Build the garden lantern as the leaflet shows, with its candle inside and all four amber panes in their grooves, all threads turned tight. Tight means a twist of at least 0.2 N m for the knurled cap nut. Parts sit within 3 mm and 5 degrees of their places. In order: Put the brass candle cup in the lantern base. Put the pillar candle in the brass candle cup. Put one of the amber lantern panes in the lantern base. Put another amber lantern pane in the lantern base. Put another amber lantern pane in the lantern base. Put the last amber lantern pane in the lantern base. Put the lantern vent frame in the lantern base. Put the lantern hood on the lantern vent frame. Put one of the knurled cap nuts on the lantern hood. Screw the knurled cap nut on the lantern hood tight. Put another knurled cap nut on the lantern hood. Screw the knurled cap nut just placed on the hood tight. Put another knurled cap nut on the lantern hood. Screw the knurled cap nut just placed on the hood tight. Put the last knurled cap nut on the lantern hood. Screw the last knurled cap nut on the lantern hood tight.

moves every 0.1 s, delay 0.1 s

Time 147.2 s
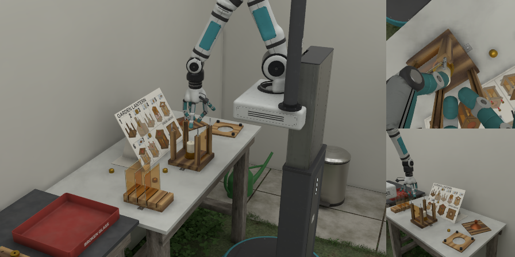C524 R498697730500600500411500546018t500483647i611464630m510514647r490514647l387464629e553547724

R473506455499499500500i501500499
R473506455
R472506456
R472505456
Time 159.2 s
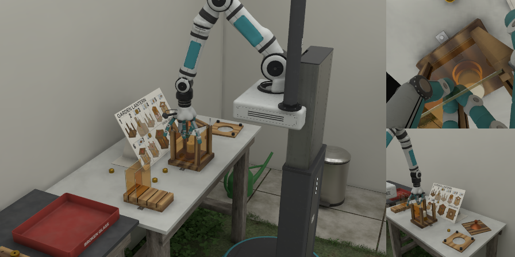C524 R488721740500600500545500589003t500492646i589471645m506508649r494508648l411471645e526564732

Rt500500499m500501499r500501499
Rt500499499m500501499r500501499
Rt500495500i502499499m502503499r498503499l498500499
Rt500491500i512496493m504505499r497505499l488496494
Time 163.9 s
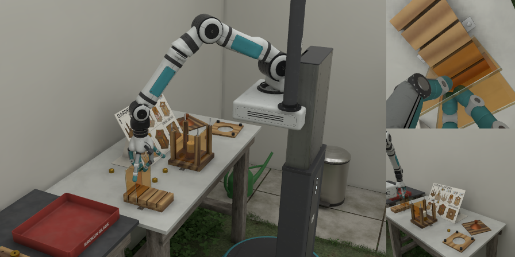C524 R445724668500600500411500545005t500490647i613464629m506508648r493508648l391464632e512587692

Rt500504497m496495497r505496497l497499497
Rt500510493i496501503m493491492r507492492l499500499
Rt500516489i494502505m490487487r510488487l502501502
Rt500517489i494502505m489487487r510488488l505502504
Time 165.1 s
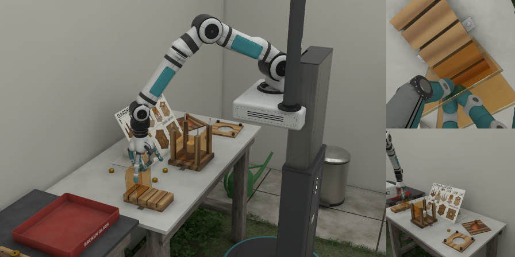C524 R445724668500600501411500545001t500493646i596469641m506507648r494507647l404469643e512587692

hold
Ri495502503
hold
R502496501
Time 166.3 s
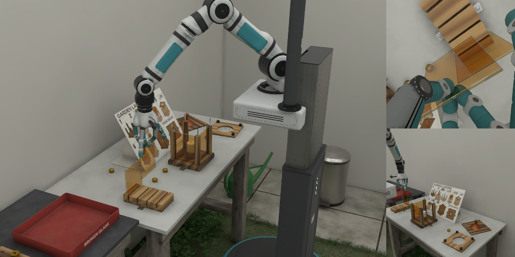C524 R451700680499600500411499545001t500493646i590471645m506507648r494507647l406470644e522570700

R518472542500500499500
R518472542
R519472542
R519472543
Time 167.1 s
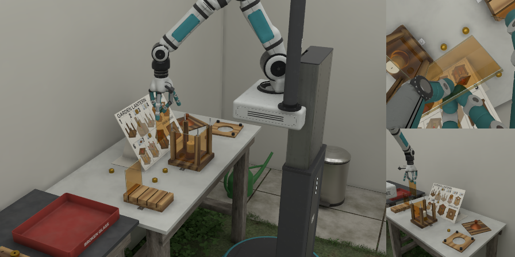C524 R465677717500600500411500545001t500493646i590471645m506507648r494507647l406470644e544551718

R519477544
R520481546
R520483547
R520485547
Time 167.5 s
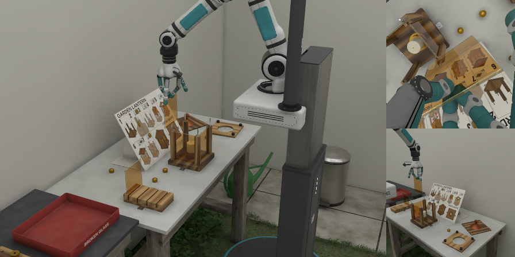C524 R473668737500600500410500545001t500493646i590471645m506507648r494507647l406470644e555547723

R520487547
R519493546
R516511537t500515490m490486489r512487490
R511528526
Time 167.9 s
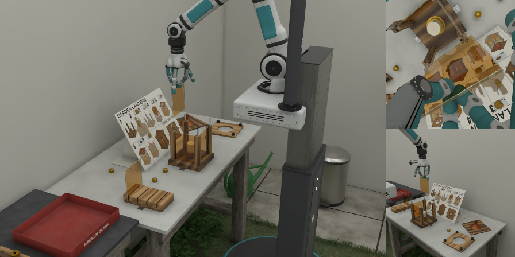C524 R481664756500600500411500545001t500493646i590471645m506507648r494507647l406470644e561545727

R506533513
R502528504
R502518500
R502510500
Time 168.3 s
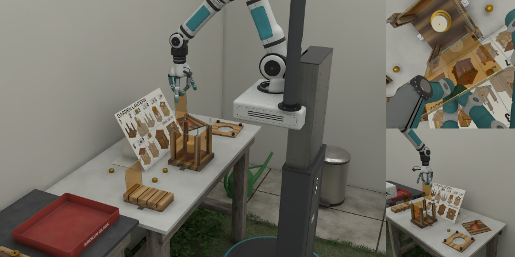C524 R483678761501600500410501545001t500493646i590471645m506507648r494508648l406470644e554548732

R502505500
R501502500
R501500500
hold
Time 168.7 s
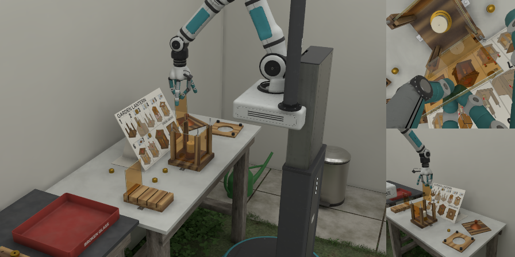C524 R483680761500600500411500545001t500493646i590471645m506507648r494508648l406470644e552549732

hold
hold
R500499502
R498500503
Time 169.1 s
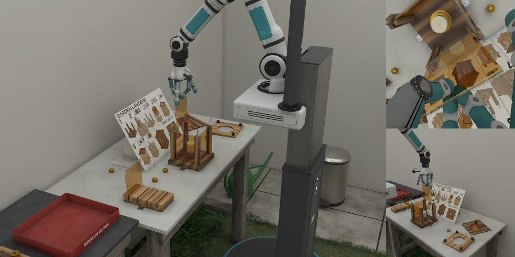C524 R483680761500600500411500545001t500493646i590471645m506507648r494508648l406470644e552549732

R497500503500501500500
R497501503m489487490r512487489l500500499
R497501503
R497500503
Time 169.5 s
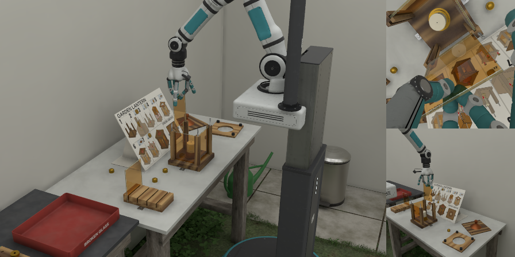C524 R481681762500600500411500545001t500493646i590471645m506507648r494508648l407470644e551549733

R497500503500501501500l503501501
R498502502
R500503501
R501504500
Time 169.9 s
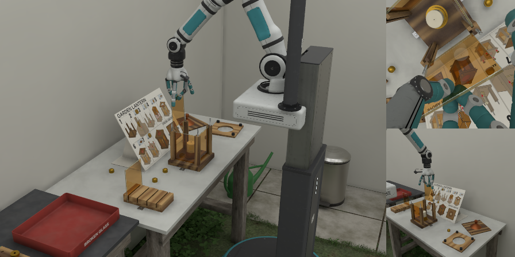C524 R479682763500600500411500546001t500493646i590471645m506508648r494508648l409471644e549550734

R502504500
R502504500
R502504501
hold
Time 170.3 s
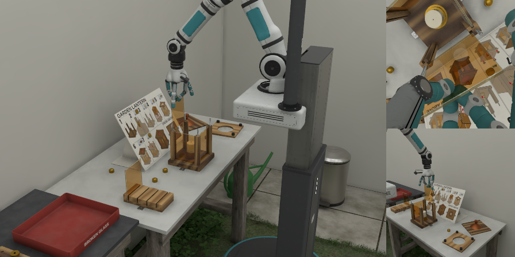C524 R479684763499600500411499546001t500493646i590471645m506508648r494508648l410471644e548551734

R501499500
R502499500
hold
hold
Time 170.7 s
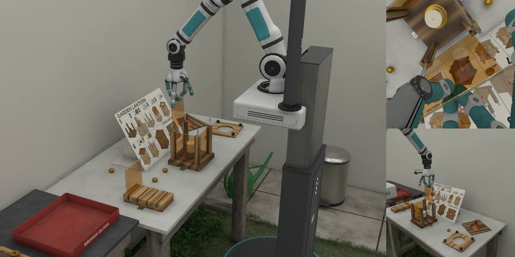C524 R479683763500600500411500546001t500493646i590471645m506508648r494508648l410471644e548551734

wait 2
R503493500
R503488500
R502489501
hold
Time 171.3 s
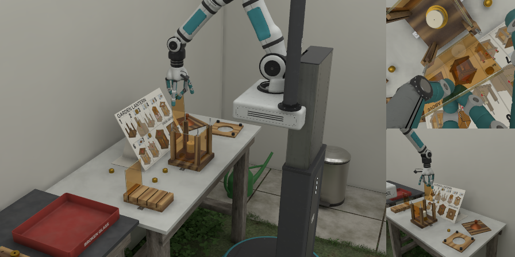C524 R479681763500600500411500546001t500493646i590471645m506508648r494508648l410471644e550550734

hold
hold
Rr512486488l501500501
hold
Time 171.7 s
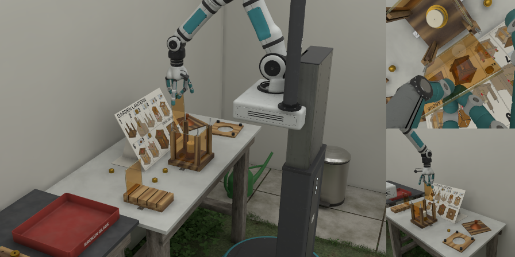C524 R479680763500600500411500546001t500493646i590471645m506508648r494508648l410471644e550550734

R502499500
hold
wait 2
R501501500499500500500
R500504500
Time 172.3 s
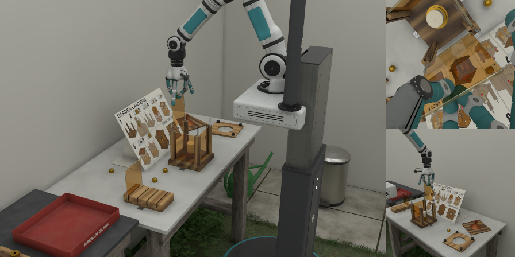C524 R479680763500600500411500546001t500493646i590471645m506508648r494508648l411471645e550550734

R500505501499499500500
R501504501
R502504501
R502504500
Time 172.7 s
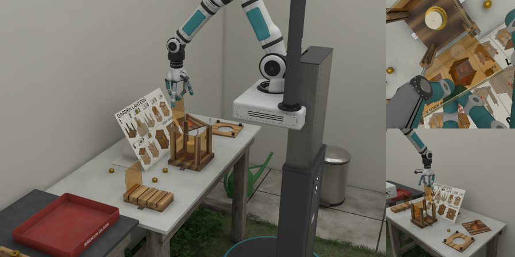C524 R479683763500600499411501545001t500493646i590471645m506508648r494508648l411471645e548551735

R502504500
R501503500
hold
hold
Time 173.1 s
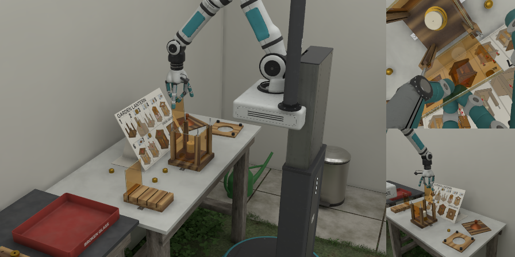C524 R479685763500600499411500545001t500493646i590471645m506508648r494508648l411471645e547551735

R502499501t501514491m488487490r513486488
hold
hold
R504508499
R506518498
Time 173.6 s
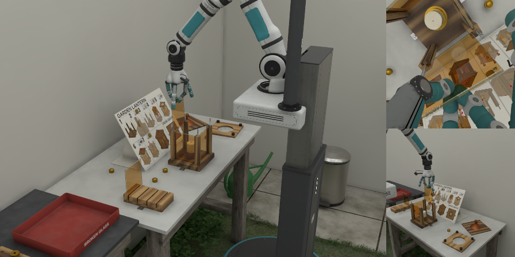C524 R479686763500600499411500545001t500493646i590471645m506508648r494508648l411471645e547551735

R506528498
R505536499
R503543499
R502547500
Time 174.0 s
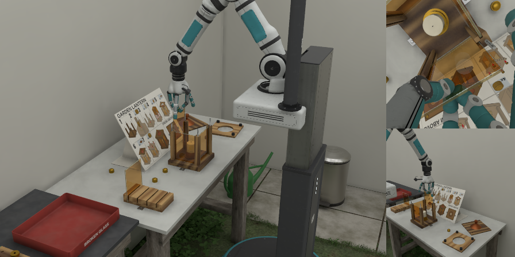C524 R481700762500600499411501545001t500493646i590471645m506508648r494508647l411471645e540556738

R502542500
R502535500
R502524500
R502515500
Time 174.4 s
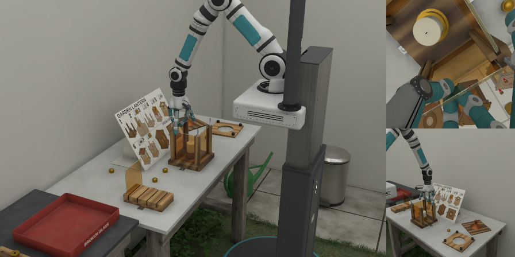C524 R481718762500600499411501545001t500493646i590471645m506508648r494508647l411471645e529565743

R501508500
R501504500
R501501501
hold
hold
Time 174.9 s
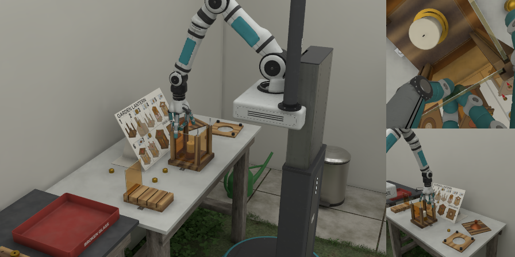C524 R481721762500600499411500545001t500493646i590471645m506508648r494508647l411471645e526568744

R501499501
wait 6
Rm489487490r512486488
Rt500513491m490488490
Rt500507496m496494496r505493495
R502501500500501500500t500501500m501500500r498500500
Rt500499500m502501500r498501500
R502501500500501500500r498501500
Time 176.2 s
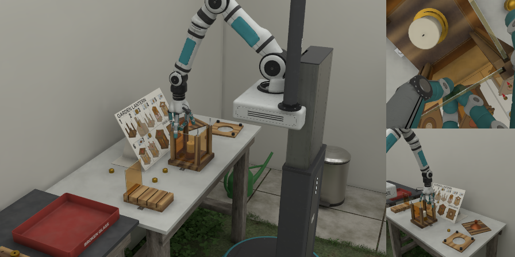C524 R481721762500600499411500546004t500492647i590471645m507508648r493508648l411471645e526568744

Rt500499499m502501499
Rt500499500m501501500r499501500
Rt500495500i503499499m503505500r497504500l497499499
Rt500491500i512496493m504506499r496506499l487496492
Rt500493500i515495491m503504499r497504499l484495490
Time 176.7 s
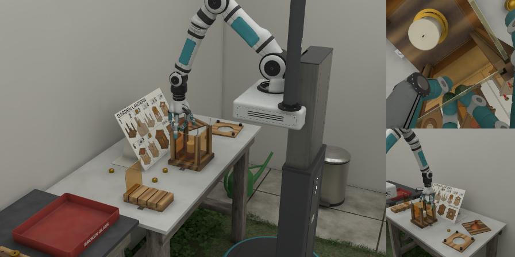C524 R481721762500600499412500547009t500489646i590471645m509510648r492510648l410471645e525569744

Ri513496492m501502499r499502499l484495489
R501498500i512496491l488496491
R501487500i509497493m499500500r501500500l492497493
R501474500
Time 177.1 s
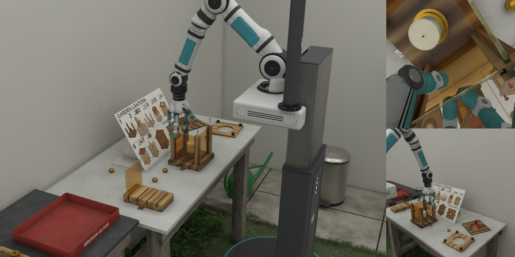C524 R481721762500600499412500547019t500483646i607466635m511514647r489514646l393465634e526569744

R502461500l497499497
R501455498i502499498
R494460486
R486470472
